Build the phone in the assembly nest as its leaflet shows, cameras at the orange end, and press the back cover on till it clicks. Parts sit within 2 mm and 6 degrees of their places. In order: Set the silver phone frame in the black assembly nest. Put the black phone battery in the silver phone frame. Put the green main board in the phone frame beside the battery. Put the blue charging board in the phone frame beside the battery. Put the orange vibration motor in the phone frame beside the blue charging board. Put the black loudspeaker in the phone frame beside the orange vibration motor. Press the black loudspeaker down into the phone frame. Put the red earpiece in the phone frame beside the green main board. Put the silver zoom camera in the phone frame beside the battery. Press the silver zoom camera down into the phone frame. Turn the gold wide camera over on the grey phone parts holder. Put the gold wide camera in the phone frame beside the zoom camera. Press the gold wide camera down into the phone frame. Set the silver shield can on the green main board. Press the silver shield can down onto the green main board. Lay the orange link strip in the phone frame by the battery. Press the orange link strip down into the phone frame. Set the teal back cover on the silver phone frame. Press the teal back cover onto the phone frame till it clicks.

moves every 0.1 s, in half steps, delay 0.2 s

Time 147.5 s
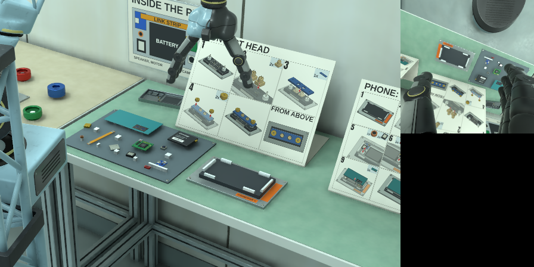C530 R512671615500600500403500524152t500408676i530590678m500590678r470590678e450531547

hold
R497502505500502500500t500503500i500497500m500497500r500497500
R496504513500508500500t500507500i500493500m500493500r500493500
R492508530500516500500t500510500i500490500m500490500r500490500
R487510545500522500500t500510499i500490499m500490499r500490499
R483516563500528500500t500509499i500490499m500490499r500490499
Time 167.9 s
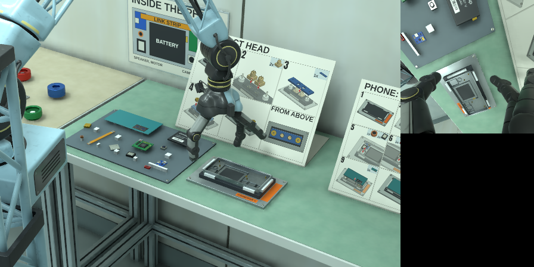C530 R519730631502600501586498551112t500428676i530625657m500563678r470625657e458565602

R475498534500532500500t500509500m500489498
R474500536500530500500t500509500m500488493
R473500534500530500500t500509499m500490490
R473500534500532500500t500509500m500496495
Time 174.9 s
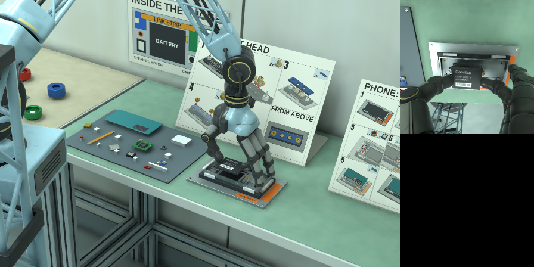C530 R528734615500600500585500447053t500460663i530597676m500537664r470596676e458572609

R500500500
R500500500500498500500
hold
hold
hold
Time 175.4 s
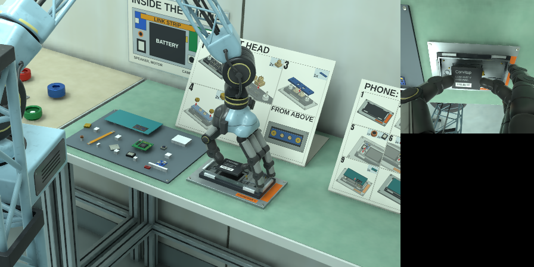C530 R528734615500600500585500447053t500460663i530597676m500537664r470596676e458572609

R498508499
R498516499500498500500
R501520498
R500518500
R498518499
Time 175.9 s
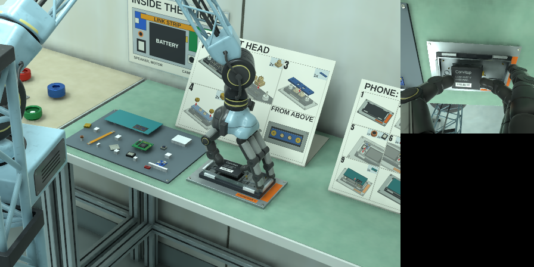C530 R528736615500600500585500448053t500460663i530597676m500537664r470596676e459573609

R498516499
R497512501
Rt500504498i500497501m500494498r500496502
R497508501t500501500i500499501m500498500r500498501
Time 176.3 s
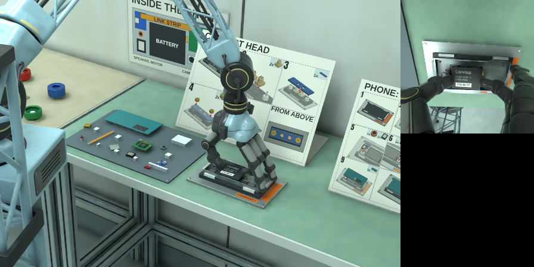C530 R529738615502600499586498448053t500460663i530601674m500537664r470600673e460575610

Rt500500501i500499500m500500501r500499500
R497506501t500499501i500499501m500501501
Rt500499502m500502502
Rt500498503m500502503
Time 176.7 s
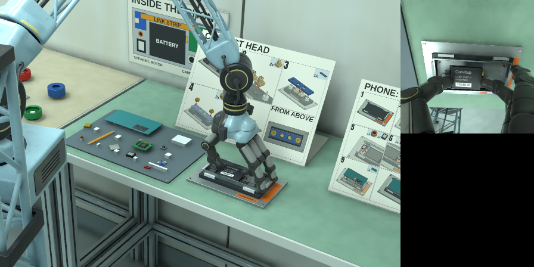C530 R529739615503600499586497448053t500460664i530602673m500537665r470602672e460575610

hold
R498502499i500497501m500500501r500497502
R498498499
Rt500497501i500497502r500497502
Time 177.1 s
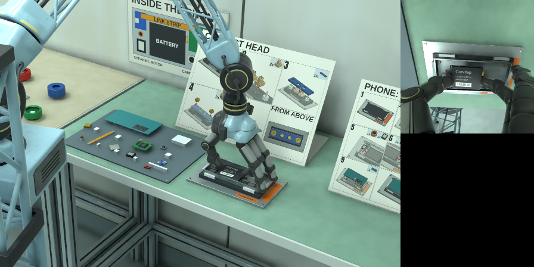C530 R529739615502600499586498448055t500460665i530603673m500539667r470602672e460575610

R497500501i500497502r500497502
Rr500497502
Rr500496502
Rt500500499i500496502
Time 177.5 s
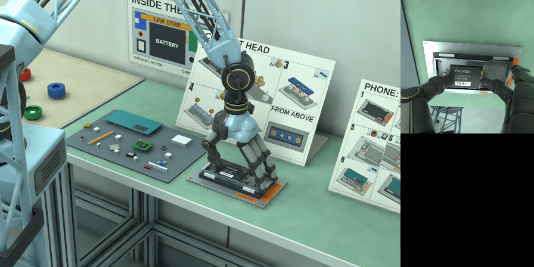C530 R529738615501600500586499448056t500459667i530602673m500539668r470602673e460574609

hold
Rt500501500r500496502
Ri500496502
hold
R497496501i500495502r500496502
R495490502r500495502
R488480507
R478474514r500496502
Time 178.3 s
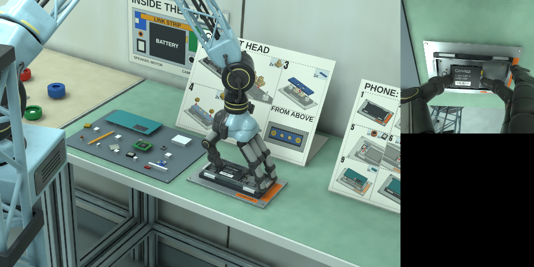C530 R529737615501600500586499448057t500458667i530601674m500539668r470601673e460574609

R459476525i500501500r500501500
R440482538t500502496i500526483m500499497r500527483
R419490550t500505491i500527482m500496492r500527482
R407494555t500508492m500492493r500522485
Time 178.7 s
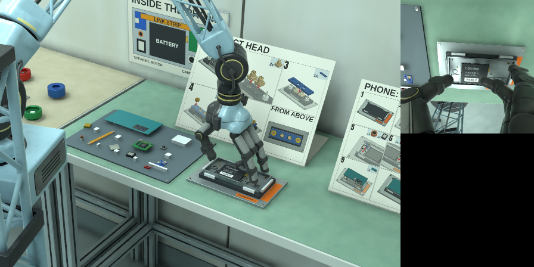C530 R524733617500600500586500448057t500458667i530598675m500539668r470597675e455570609

R403498558t500510495m500490496
R403500558t500508498m500489499e428492525
R403502558m500489499e427494523
R403500558t500504500m500495500e428494521
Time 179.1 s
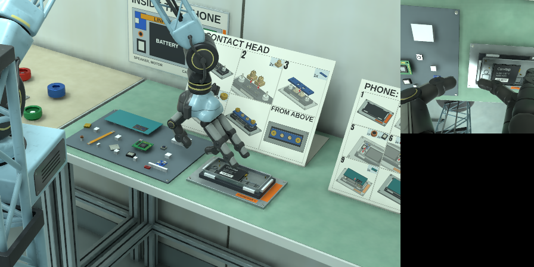C530 R503732630501600500586499448039t500467658i530624657m500530660r470625657e442566613

R403502558501498503500t500503501m500496500e429496519
R406504557t500505500m500498500e431500518
R416510551t500504500e440504518
R428514543t500504500e452508517
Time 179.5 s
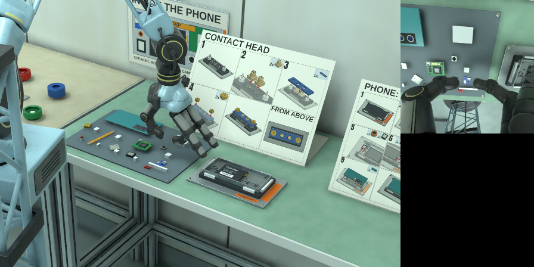C530 R483732642500600500586500449027t500472658i530625657m500522660r470625657e426565618

R447520532t500500499m500498499e468512516
R463524522t500501499i500498502m500495498r500496503e482514514
R479520512t500502500i500500499m500500501r500499500e496510509
R491512505t500501500i500499500m500499500r500499500
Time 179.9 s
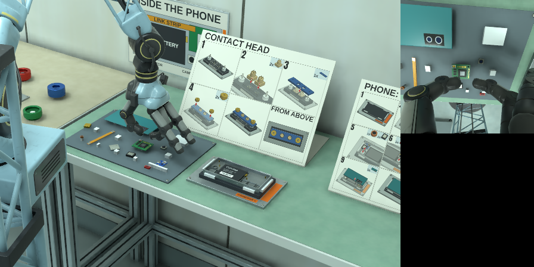C530 R470735650500600500586500449022t500475658i530625657m500520660r470625657e415567622

R499506502t500502500i500502498m500502501r500503498
Rt500501500i500505496
Ri500505496
hold
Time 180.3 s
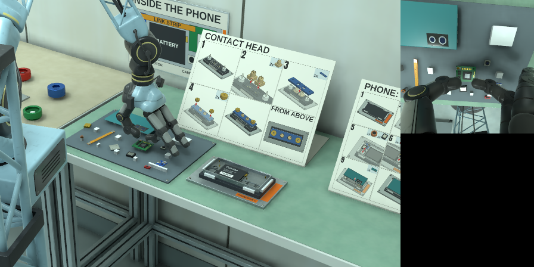C530 R468738651500600500586500449019t500476658i530621661m500519660r470625657e415569623

hold
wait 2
R501508498
R501516498
R503520499
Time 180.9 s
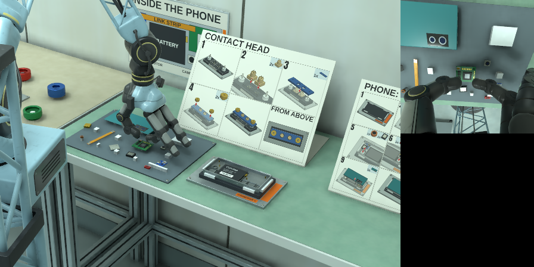C530 R468738651500600500586500449020t500477658i530623658m500520660r470625657e415569623

R500518500
R500512500
R500508500
R500504500
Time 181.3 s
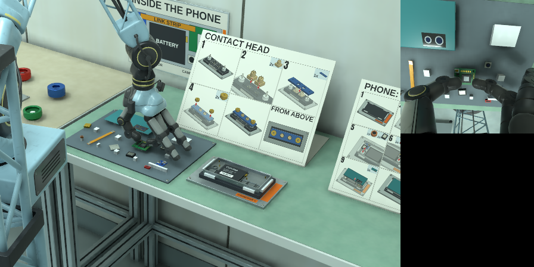C530 R468741651500600500586500449020t500477658i530623658m500520660r470625657e417571625

hold
R500500500
Rt500504500m500497500
Rt500505500m500495500
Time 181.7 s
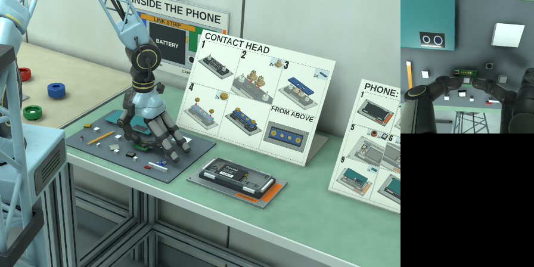C530 R468743651500600500586500449020t500477658i530623658m500520660r470625657e418572625

hold
Rt500504500m500495500
Rt500500499i500501499m500498499
Rt500501499i500498501m500497499r500497502
